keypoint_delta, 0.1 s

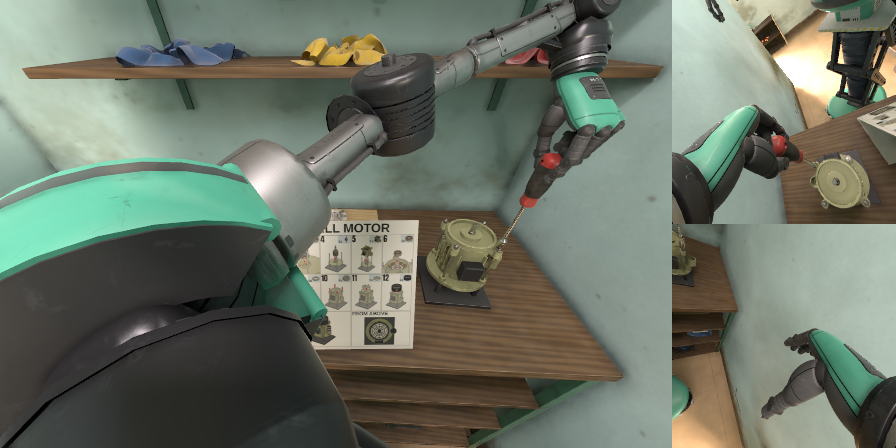R 419 101 -261, 0 100 0, 76 0 66, 96, tips 15 -12 123, 21 106 124, 4 106 125, -13 107 122, -28 104 102. L 347 188 372, -3 100 7, -14 -7 99, 12, tips 3 -28 123, 16 -65 126, 7 -45 63, -10 -43 56, -22 -42 51. Base. Head 57 39. Camera 583, 0 63 77, 100 1 0

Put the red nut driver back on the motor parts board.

R498500500t500500500 L493499509501503469514498499t514460483i507542478m500500500r500500500l500500500 B500500500 E500500
